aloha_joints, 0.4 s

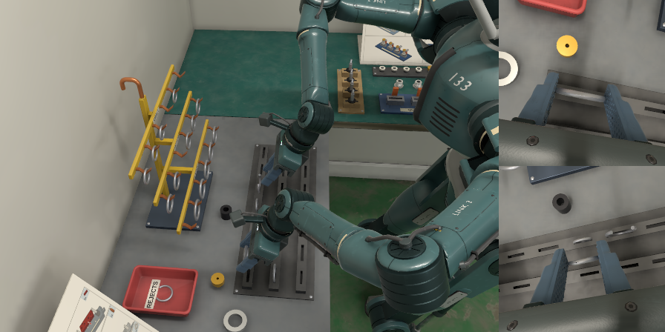R joints 100 9 -114 103 -117 71 -73, 476 8 130, 50 -3 -87, -8 -100 -1, 33. L joints 96 46 -121 108 -127 51 -105, 525 208 85, 50 -4 -87, -8 -100 0, 51. Torso joints 412. Base. Camera 459 794 969, 5 -70 -72, -100 -4 -4
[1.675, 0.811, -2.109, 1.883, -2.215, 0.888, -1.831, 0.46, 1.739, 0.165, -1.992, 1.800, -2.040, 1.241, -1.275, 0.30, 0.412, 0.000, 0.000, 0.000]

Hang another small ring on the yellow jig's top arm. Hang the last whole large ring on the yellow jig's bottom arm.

[1.723, 0.747, -2.068, 1.808, -2.086, 0.916, -1.908, 0.41, 1.822, 0.229, -1.918, 1.616, -1.874, 1.214, -1.576, 0.24, 0.412, 0.000, 0.000, 0.000]
